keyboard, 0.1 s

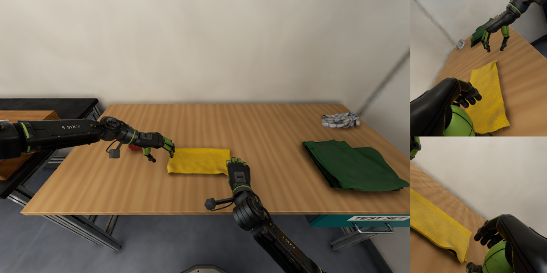R 101 535 356, 1 83 56, -1 -56 83, 39, tips 14 20 124, 21 74 125, 4 75 125, -13 75 122, -27 76 109. L -176 502 411, 19 98 4, -95 20 -24, 60, tips 15 -9 124, 21 -84 125, 4 -84 125, -13 -85 122, -28 -87 109. Base. Head 0 43. Camera 1403, 0 68 73, 100 0 0

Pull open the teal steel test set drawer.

L> a1 s1 B 1 -1 -0.4
